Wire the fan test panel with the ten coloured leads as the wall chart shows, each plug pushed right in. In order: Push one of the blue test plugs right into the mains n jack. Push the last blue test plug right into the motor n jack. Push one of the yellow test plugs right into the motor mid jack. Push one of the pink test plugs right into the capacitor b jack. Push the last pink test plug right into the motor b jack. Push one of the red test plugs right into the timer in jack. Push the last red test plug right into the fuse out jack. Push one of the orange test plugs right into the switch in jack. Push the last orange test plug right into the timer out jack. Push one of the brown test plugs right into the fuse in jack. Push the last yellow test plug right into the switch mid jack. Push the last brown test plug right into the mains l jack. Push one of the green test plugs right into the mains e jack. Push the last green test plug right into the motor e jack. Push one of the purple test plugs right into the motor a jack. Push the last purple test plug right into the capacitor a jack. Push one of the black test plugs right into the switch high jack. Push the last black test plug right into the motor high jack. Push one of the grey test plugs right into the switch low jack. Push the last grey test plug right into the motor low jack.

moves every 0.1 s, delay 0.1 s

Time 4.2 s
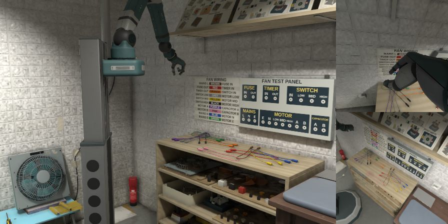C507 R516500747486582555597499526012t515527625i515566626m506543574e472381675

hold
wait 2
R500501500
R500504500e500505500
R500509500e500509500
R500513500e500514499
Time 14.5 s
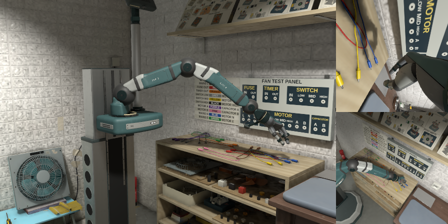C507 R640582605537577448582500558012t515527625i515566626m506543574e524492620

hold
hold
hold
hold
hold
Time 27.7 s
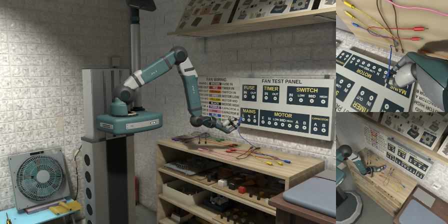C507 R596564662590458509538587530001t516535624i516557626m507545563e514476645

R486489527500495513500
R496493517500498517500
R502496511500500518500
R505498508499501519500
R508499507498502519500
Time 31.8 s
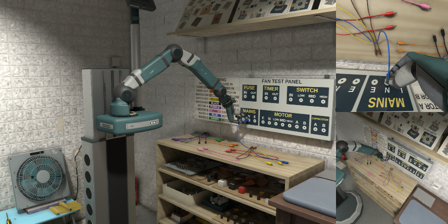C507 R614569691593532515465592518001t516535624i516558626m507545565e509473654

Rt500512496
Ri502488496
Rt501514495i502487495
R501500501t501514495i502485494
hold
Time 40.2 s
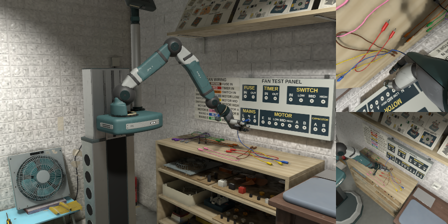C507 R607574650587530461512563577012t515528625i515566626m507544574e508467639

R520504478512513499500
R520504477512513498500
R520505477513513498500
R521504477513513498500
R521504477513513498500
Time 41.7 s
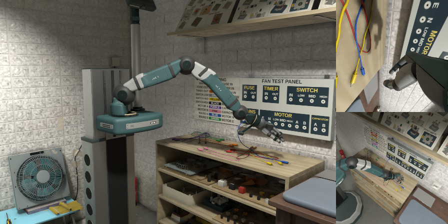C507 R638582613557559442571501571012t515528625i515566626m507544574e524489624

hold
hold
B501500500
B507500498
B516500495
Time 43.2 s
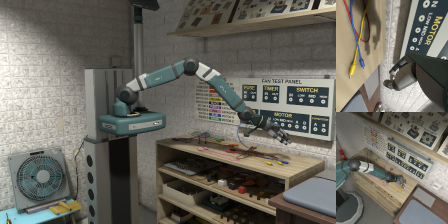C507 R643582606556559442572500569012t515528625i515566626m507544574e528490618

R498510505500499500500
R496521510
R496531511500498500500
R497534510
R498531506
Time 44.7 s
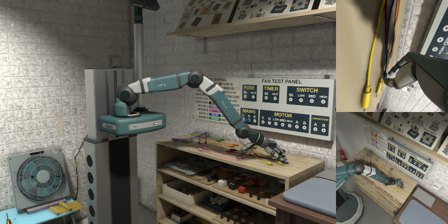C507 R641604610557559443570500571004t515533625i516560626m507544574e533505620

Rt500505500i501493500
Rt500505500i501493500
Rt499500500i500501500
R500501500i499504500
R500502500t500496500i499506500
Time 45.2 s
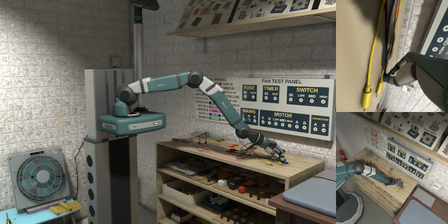C507 R641604610558559443570500571000t515538625i517554626m507544574e533505620

R500503500i499505500
R500503500t500496500i499505500
R500503500t500496500i499505500
R500503500t500496500
R500503500t501496500i500504500
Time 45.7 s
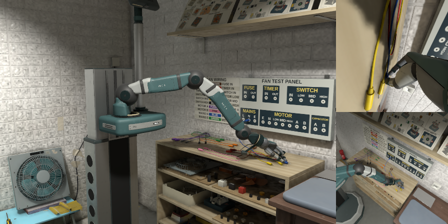C507 R641606610557559443570500571005t515532625i515561626m507544574e533506620

R499503500t500496500i500504500
R499502500t500496500i500504500
R500502500
Rt501496500
Rt502497500
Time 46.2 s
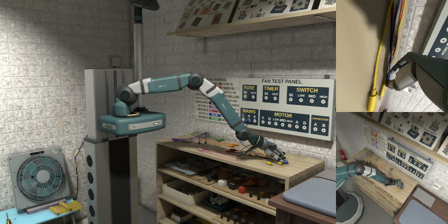C507 R641607610558559443570500571011t514529624i515566626m507544574e533507620

hold
hold
Rt503498500
Rt502504500i500494500
hold
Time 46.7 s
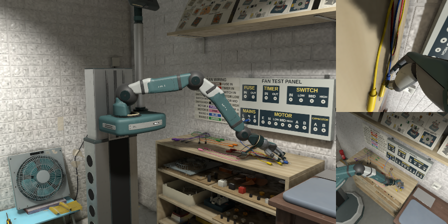C507 R641607610557559443570500571012t514528624i515566626m507544574e533508620

Ri500494500
Rt501503501i501494500
Rt500503501i501493500
Rt500504500i501492499
Rt500506500i501491499
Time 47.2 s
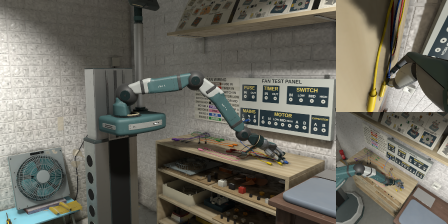C507 R641607610558559443570500571003t515533625i516559627m507544574e533508620

Rt500504499i501494498
Rt501509497i502489496m500500498
Rt502515495i503484494m500500497
Rt502516494i503483493m500500497
Ri503483494m500500497
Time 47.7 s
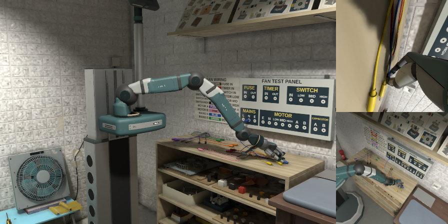C507 R641607610558558443570500571000t515535625i516556626m507544572e533508620

Rm500500497
Rt502515495m500500497
Rm500500497
R499499500
R498494501m500500497
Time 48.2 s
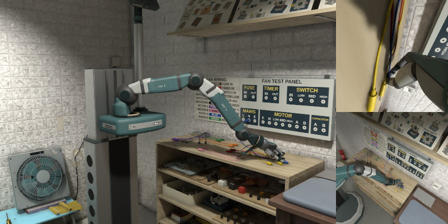C507 R641607610558558443570500571000t515535624i516556626m507544567e533508620

R498488501t502514496i502484494m500500497
R499483501500500500500t502509497i502489496m500500497
R499485501t502507498i502491497m500501498
R499492501t502508498
R500497500
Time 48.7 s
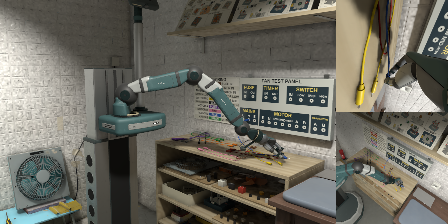C507 R640601611558559443570500571001t515534625i517556626m507545563e532502620

Rm500500501
hold
hold
R499499501497498499500
R497497502493496497500
R496495503489494496500
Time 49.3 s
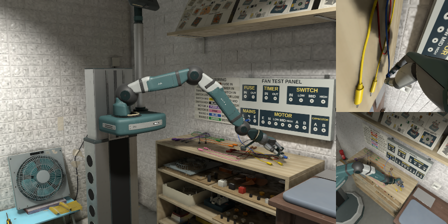C507 R640600611559557443569501572001t515534625i517556626m507545564e532501620

R495494504486492495500
R495493505484492494500
R495493505483492494500
R495493504483492494500
R495493504483493494500
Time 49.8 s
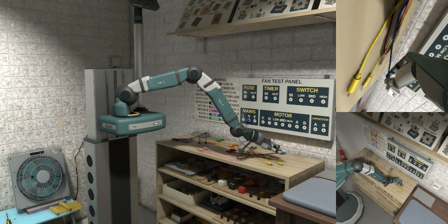C507 R638596613571536440560515579001t515534625i517556626m507545564e531500622

R495493504484493494500
R495493504484494494500
R495492504483494494500
R494492504483494494500
R494491505483495494500
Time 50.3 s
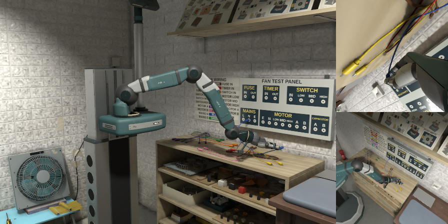C507 R636591616581508442552534578001t515534625i517556626m507545564e531499624

R493491505482495495500
R493489506482495496500
R492488506482495496500
R491487507482496496500
R490486507482496497500
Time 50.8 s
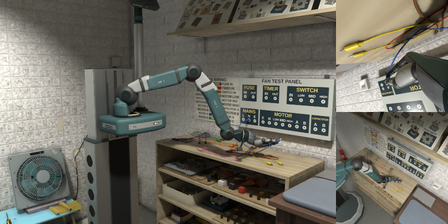C507 R633585619586483452549554569001t515534625i517556626m507545564e531497625

R490484508482496499500
R489483510482495499500
R488482511482495499500t502510497i500492497
R486481511482495499500
R484477515482495498500
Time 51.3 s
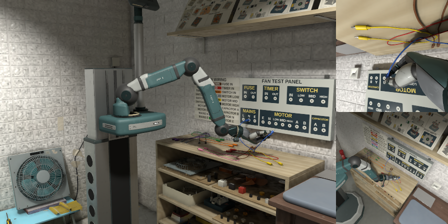C507 R627575625589467469545573551001t515534625i516556626m507545564e528490627

R481473520483494498500
R478469526485493498500
R476467529488493499500i502490497
R477470531490493502500t502511497i502489496m500500499
R482476529491493506500t502512497i502487496
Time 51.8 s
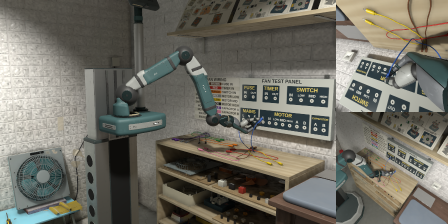C507 R616560638591459491542585533001t516534624i516556626m507545564e519476632

R492490521494495512500t501514496i502486495
R502502513496498517500t502515495i503484494m500500499
R508509508498499518500t502516494i503483493
R511512507498500519500
R516513510499500519500
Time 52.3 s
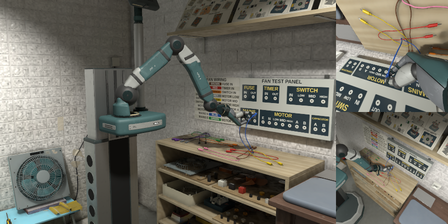C507 R613557648598480502518595526001t516535624i516556626m507545563e510465634

R521512514499500519500t501516495
R528511521498499518500
R533510526498498515500
R529511525499498511500
R522512520499499507500
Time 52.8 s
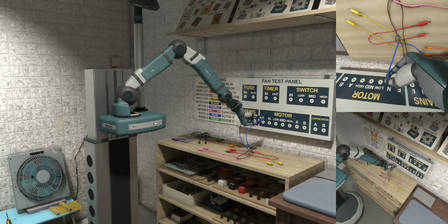C507 R626565658599513504487596523001t516535625i516555626m507545563e514470638

R513510512499499504500t501514495i502486495
R506508506t501510497i502490497
R501505502t500508498i501492498
hold
Rt501508498m500500501
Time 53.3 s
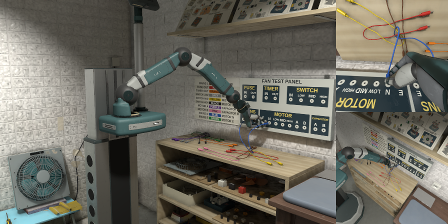C507 R633570663598520505479595522001t516535624i516556626m507545563e519478641

R500500500
hold
R501499501496496500500
R501499501493493501500t501508498
R501499500494494501500m500499501
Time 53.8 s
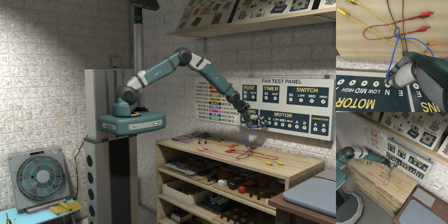C507 R633570664598520507479596519001t516534625i516556627m507545564e519478641

R501500500i501492497
R501500501
R502500502
R502499502
R502500501
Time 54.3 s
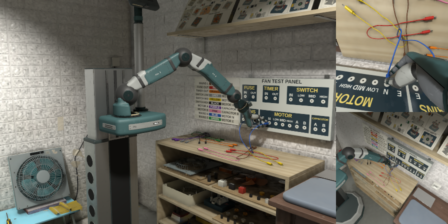C507 R634570665597522511477596513001t516534625i516556626m507544565e520479641

R502499501
R502499501
hold
R500500501
hold
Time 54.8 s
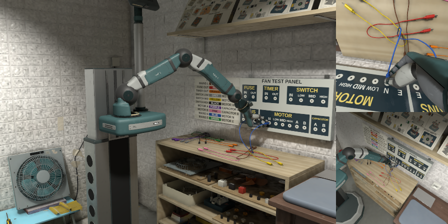C507 R635570665597522511477596513001t516534625i516556626m507544565e520480641

hold
hold
R501500501
R502500501t499507498m500500501
R502500501500500500500
R502500501t499509497i501491497
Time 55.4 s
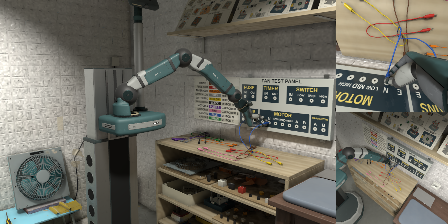C507 R635570665597522511477596513001t516534625i516556626m507544565e520480641

R501500502t500510497i502490497m500500499
R501500502t500511496i502489496m500501498
Rt500512497i502487496
Rt500513496i502486495
Ri502485495m500500499
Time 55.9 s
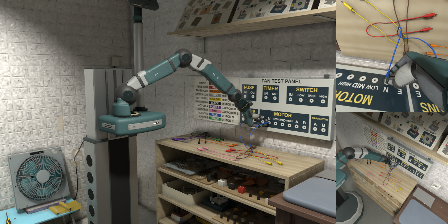C507 R636570666597522511477596513001t516535624i516556626m507545564e521480641

hold
Rt501515495i503484494
R501500501t501516494i503483493
R502500501
R502500501
R502500502
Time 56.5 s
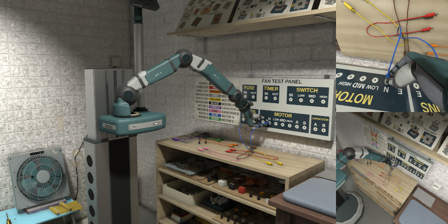C507 R636570666597522511477596513000t515535624i516555626m507545563e521481641

hold
hold
hold
hold
R502500502
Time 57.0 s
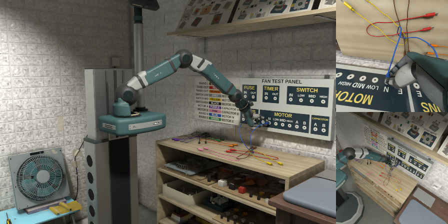C507 R636570666597522511477596513000t516535624i516555626m507545563e521481641

hold
R503500502
hold
hold
hold
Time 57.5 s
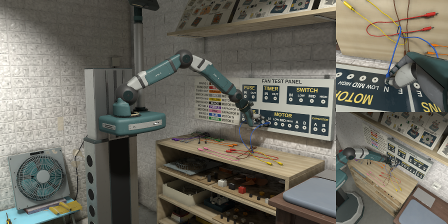C507 R636570666597522511477596513000t516535624i516555626m507545563e521481641

R500500500
hold
hold
hold
R500500500
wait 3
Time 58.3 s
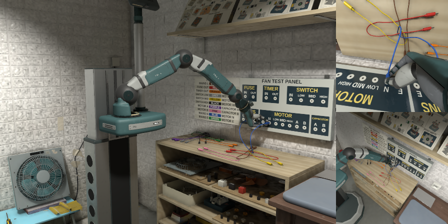C507 R636570666597522511477596513000t516535624i516555626m507545563e521481641

Rt501514495i503485494
Rt500507498i501493498
Rt500499500i500501500
Rt500498500i499503500
Rt500496500i499504500
Rt500495500i499507499m500500502
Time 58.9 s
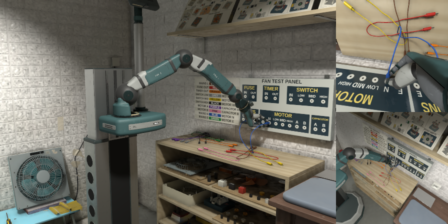C507 R636570666597522511477596513004t515533624i516558626m507545563e521481641

Rm500500504
Rt499500500i500503499m500500505
Rt500502500m500497506
R500500500501500498500t500502500i500499500m500498505
R501501500502501496500m499500505
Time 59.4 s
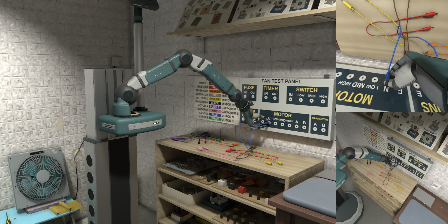C507 R636570666597521511477596513008t515530624i515563625m507543570e521481641

R502501499503501495500
R501502498503501495500m500500502
R500501498502501496500m500500501
Rm500500501
hold
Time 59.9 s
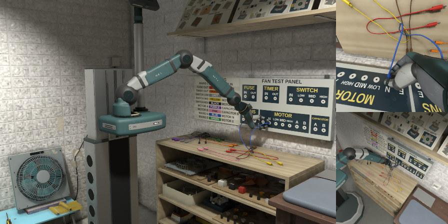C507 R637570666599513510485597518007t515531624i515563625m506543574e521481641

Rt500502500i500498500
Rt500505500i500496500
Ri500496500
Rt500505500i501495500
Rt500499500i501495500
Rt500507498i501493498
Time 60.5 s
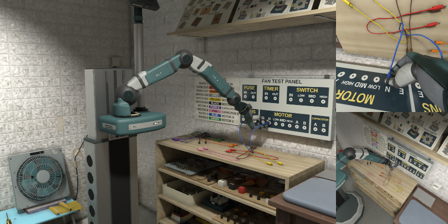C507 R637570666599513510485597518002t515534625i516559626m506543574e521481641

Rt502519493i503483493m500500497
Rt504530486i505474486
Rt504530486i505473486m500500497
R500500500t504530486i505473486m500500497
R501499502t504528487m500500497
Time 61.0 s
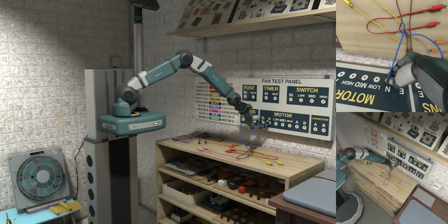C507 R637570666599513510485597518000t515537624i516557625m506544571e521481641

R503498503t502521492i503480491m500500497
R504498504t502518493i503483493m500500497
R505499505500499500500t502521492i501480491m500500497
R506500506t503523490i498476488m500500497
R508499507t504526488i504473486m500500497
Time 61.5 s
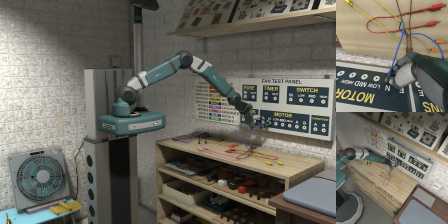C507 R638570666599513510485597518000t516537624i516557625m506544566e521482641

R507498507t504529487i506472486
R506497507500499499500m500501498
Rt502529487
hold
hold
R501499503t501520492i504481492
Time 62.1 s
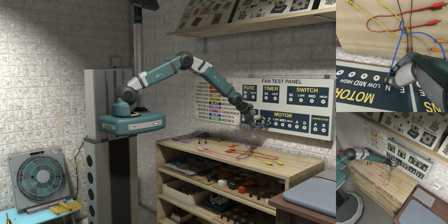C507 R639570667598514510485597517000t517537624i516557625m506545563e522483642

R498499499500500499500t500505499i501495499
R498500499t500498500i498501500
R497501498t500499500
R489498500t500498500i497501499
R479496499t501497499i499503499
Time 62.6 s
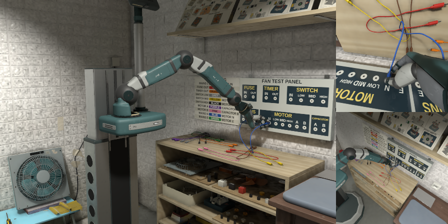C507 R637570667599513511485597517003t517534624i517559626m506545563e521482642

R469496492502502501500t499493500i498508500m500499505
R465496483505506502500i499506500m500499504
R469498477508510503500i499504500m500499508
R476500476510513504500t499498500i499501500
R485502478512514504500m500501504
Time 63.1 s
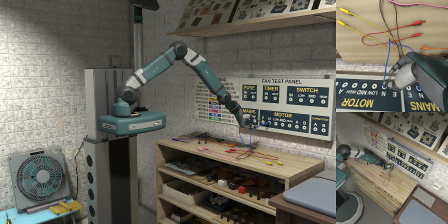C507 R621568659599516501485595527012t516527624i516566625m506543569e514471639

R490502481512515504500t499500500m500500502
R494502484512515504500m500500502
R497502487512514504500
R499502489512514504500m500500502
R500502490512514504500
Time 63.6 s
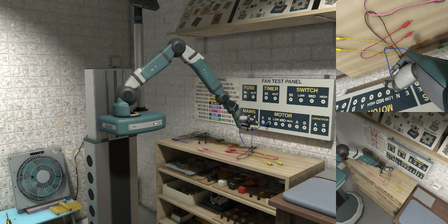C507 R617570649595525479489585552012t515527624i515566625m507543573e512467636

R501502492512514503500
R501502492513514503500
R502503493513515504500
R502503493512514504500
R503502493512514503500
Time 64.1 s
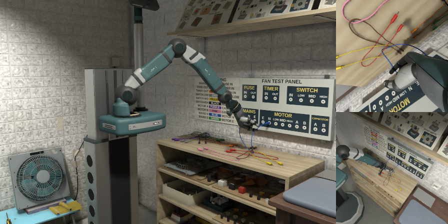C507 R617572644584538462501570572012t515527624i515566625m507543574e513468634

R503502493512514503500
R503502494512514503500
R504502495512514503500
R504502495512515503500
R504502494512515503500
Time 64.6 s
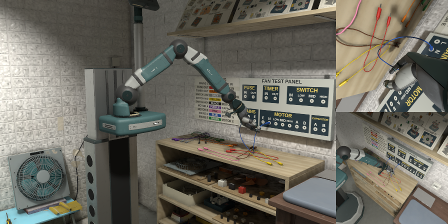C507 R619574641570552451519553583012t515527624i515566625m507543574e514469633

R504503494512515503500
R504502494512515502500
R504502495512515502500
R505502495511515502500
R505503494511515503500
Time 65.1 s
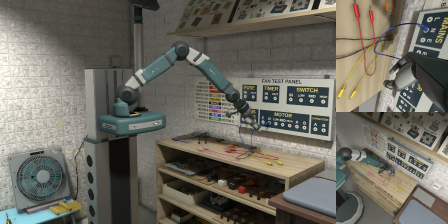C507 R620575637552567447541535584012t515527624i515566625m507543574e516471631

R505503494512515503500
R504502494512515502500
R504502494512515502500
R504503494511515502500
R505503493511515502500
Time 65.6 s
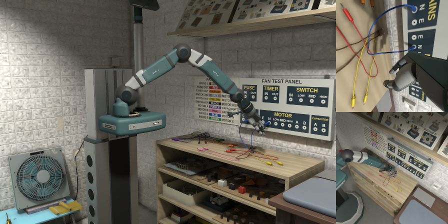C507 R622578634534581451563519575012t515527624i515566625m507543574e519474630

R505502493512516502500
R505502493512516502500
R504503493511515502500
R504503493511515501500
R504503493511516501500
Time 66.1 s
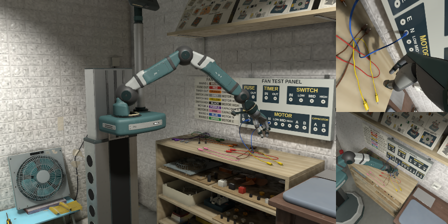C507 R624580631517591462582508557012t515527624i515566625m507543574e521477627

R504503493511516501500
R504503493511516501500
R504503493511515501500
R503502494509512501500
R502502495506509501500
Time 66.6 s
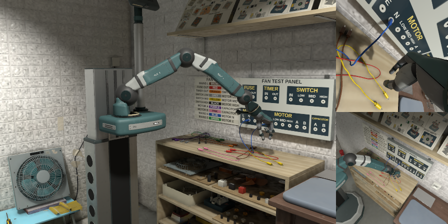C507 R626582628507597479595500531012t515527624i515566625m507543574e523480625

R501501497504505501500
R500500499501502500500
hold
hold
B501500500
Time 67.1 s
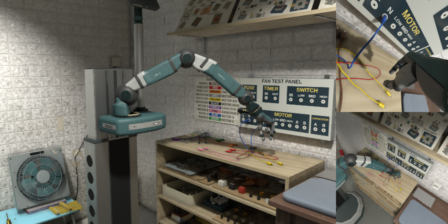C507 R626582627505598483597500525012t515527624i515566625m507543574e523481624

B510500500
B525500499
R502501498 B539500498
B547500498
B546500498
